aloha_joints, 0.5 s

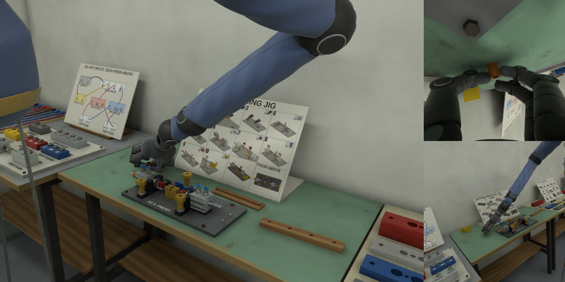R joints 67 46 -118 105 4 -23 6, 727 -88 20, 51 54 -67, -50 82 28, 10, tips 0 -18 157, 15 17 160, -15 11 157. Torso joints 887. Base. Camera -317 -604 521, 91 25 -34, 27 -96 2
[1.171, 0.800, -2.063, 1.839, 0.067, -0.394, 0.106, 0.06, 0.000, -0.018, 0.157, 0.015, 0.017, 0.160, -0.015, 0.011, 0.157, 0.887, 0.000, 0.000, 0.000]

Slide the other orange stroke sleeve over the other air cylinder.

[1.195, 0.824, -2.047, 1.885, 0.025, -0.424, 0.136, 0.00, 0.000, -0.015, 0.157, 0.015, 0.011, 0.158, -0.015, 0.013, 0.159, 0.887, 0.000, 0.000, 0.000]
